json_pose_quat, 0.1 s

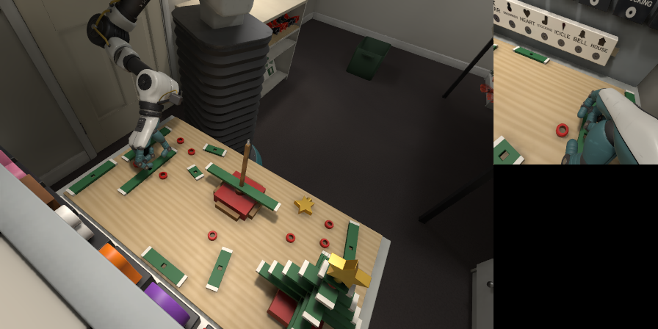R 379 -459 59, 34 14 -93, 38 -92 0, 22, tips 17 21 106, 17 73 108, 6 44 74, -10 40 66, -22 39 59. Base. Camera 876 -555 637, -48 43 -77, 56 82 11
{"arm": {"position": [0.379, -0.459, 0.059], "rotation": [0.034, -0.963, -0.191, -0.185], "gripper": 0.022, "thumb": [0.017, 0.021, 0.106], "index": [0.017, 0.073, 0.108], "middle": [0.006, 0.044, 0.074], "ring": [-0.010, 0.040, 0.066], "little": [-0.022, 0.039, 0.059]}, "base": [0.000, 0.000, 0.000]}

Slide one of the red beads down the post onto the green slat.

{"arm": {"position": [0.385, -0.459, 0.052], "gripper": 0.023, "thumb": [0.016, 0.021, 0.106], "little": [-0.021, 0.039, 0.059]}}
